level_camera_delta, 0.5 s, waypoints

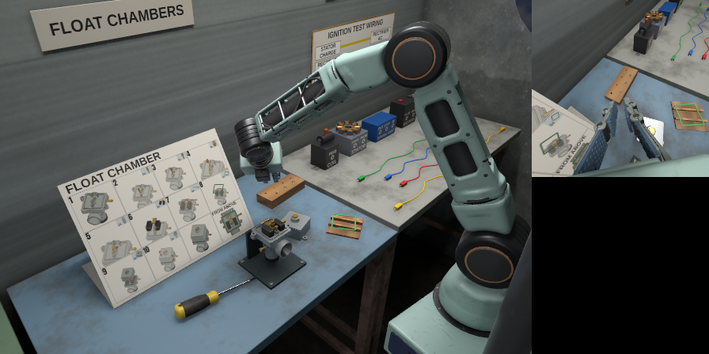R -5 567 941, 12 74 66, 99 -11 -6, 16. Base. Camera 719, -1 52 86, 100 3 0

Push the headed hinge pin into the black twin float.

R515562588527534505500
